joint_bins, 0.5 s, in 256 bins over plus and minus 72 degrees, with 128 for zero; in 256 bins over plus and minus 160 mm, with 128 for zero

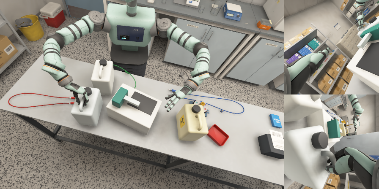R joints 81 60 -49 71 124 -75 -48, 660 -232 189, 50 -5 -86, 10 100 0, 7, tips 13 36 104, 20 55 105, 5 57 106. L joints 79 67 -51 76 123 -50 -10, 668 229 228, 33 -32 -89, -67 59 -46, 25, tips 47 -87 62, 23 -121 81, 4 -129 86. Torso joints 237. Base. Camera 1003 6 853, -52 10 -85, 1 99 11

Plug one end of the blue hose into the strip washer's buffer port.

128 129 128 129 128 128 129 0 133 157 107 125 110 120 127 111 119 128 129 128 129 128 128 129 80 128 128 128 128 128 128 128 128 128 128 128 128 128
